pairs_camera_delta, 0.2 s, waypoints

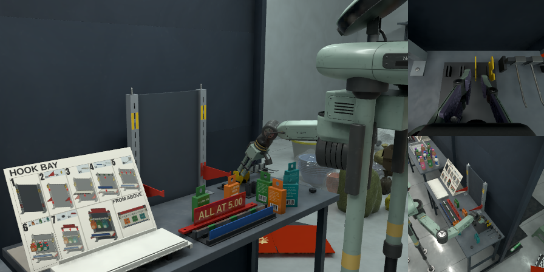R 183 152 1814, -39 72 57, 73 -13 67, 20. Base. Camera 575, 0 -98 -19

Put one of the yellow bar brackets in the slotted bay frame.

position x=-10 y=+17 z=+13 rotation rx=+0.1 ry=-0.4 rz=-0.1 | base forward=+0 left=+1 turn_left=+0.0
